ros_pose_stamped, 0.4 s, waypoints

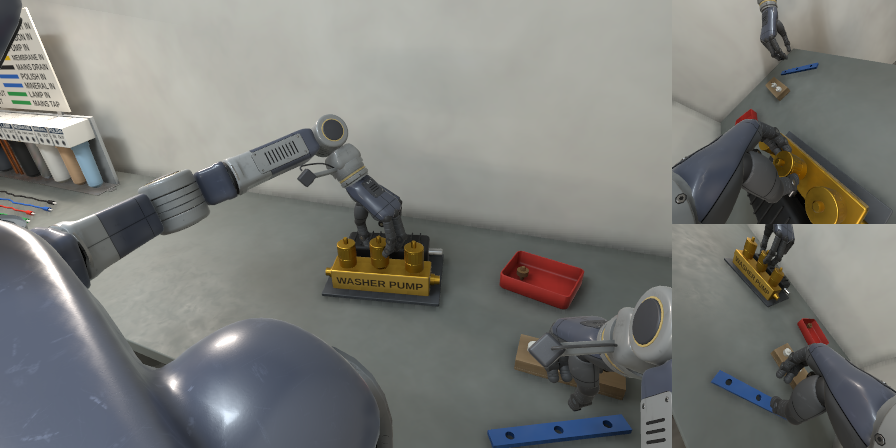R 447 -339 96, 0 0 -100, 84 54 0, 27, tips 15 26 124, 24 68 126, 6 68 125, -10 40 67, -21 39 60. L 617 26 109, 0 0 -100, 8 100 0, 30, tips 17 -24 124, 24 -68 125, 7 -69 125, -9 -40 62, -21 -40 56. Base. Camera -1 -334 594, 69 51 -51, 54 -84 -11
right_pose: {position: {x: 0.4469, y: -0.3391, z: 0.0959}, orientation: {x: 0.479, y: 0.878, z: 0.000, w: 0.000}}
right_gripper: {position: 0.0269}
right_thumb: {thumb_x: 0.0151, thumb_y: 0.0260, thumb_z: 0.1243}
right_index: {index_x: 0.0235, index_y: 0.0680, index_z: 0.1257}
right_middle: {middle_x: 0.0062, middle_y: 0.0679, middle_z: 0.1253}
right_ring: {ring_x: -0.0097, ring_y: 0.0403, ring_z: 0.0665}
right_little: {little_x: -0.0213, little_y: 0.0390, little_z: 0.0596}
left_pose: {position: {x: 0.6173, y: 0.0261, z: 0.1090}, orientation: {x: -0.040, y: -0.999, z: 0.000, w: 0.001}}
left_gripper: {position: 0.0296}
left_thumb: {thumb_x: 0.0167, thumb_y: -0.0238, thumb_z: 0.1241}
left_index: {index_x: 0.0241, index_y: -0.0679, index_z: 0.1247}
left_middle: {middle_x: 0.0066, middle_y: -0.0687, middle_z: 0.1247}
left_ring: {ring_x: -0.0095, ring_y: -0.0403, ring_z: 0.0623}
left_little: {little_x: -0.0209, little_y: -0.0402, little_z: 0.0564}
base: {forward: 0.0000, left: 0.0000, turn_left: 0.000}

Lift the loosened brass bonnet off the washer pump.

right_pose: {position: {x: 0.4468, y: -0.3390, z: 0.0960}, orientation: {x: 0.479, y: 0.878, z: 0.000, w: 0.000}}
right_gripper: {position: 0.0264}
right_thumb: {thumb_x: 0.0148, thumb_y: 0.0262, thumb_z: 0.1247}
right_index: {index_x: 0.0235, index_y: 0.0679, index_z: 0.1257}
right_middle: {middle_x: 0.0061, middle_y: 0.0675, middle_z: 0.1255}
right_ring: {ring_x: -0.0098, ring_y: 0.0403, ring_z: 0.0668}
right_little: {little_x: -0.0207, little_y: 0.0390, little_z: 0.0592}
left_pose: {position: {x: 0.6176, y: 0.0259, z: 0.1101}, orientation: {x: 0.238, y: -0.971, z: -0.002, w: 0.001}}
left_gripper: {position: 0.0146}
left_thumb: {thumb_x: 0.0163, thumb_y: -0.0404, thumb_z: 0.1203}
left_index: {index_x: 0.0225, index_y: -0.0610, index_z: 0.1233}
left_middle: {middle_x: 0.0057, middle_y: -0.0607, middle_z: 0.1225}
left_ring: {ring_x: -0.0099, ring_y: -0.0403, ring_z: 0.0581}
left_little: {little_x: -0.0210, little_y: -0.0407, little_z: 0.0532}
base: {forward: 0.0001, left: 0.0000, turn_left: 0.000}
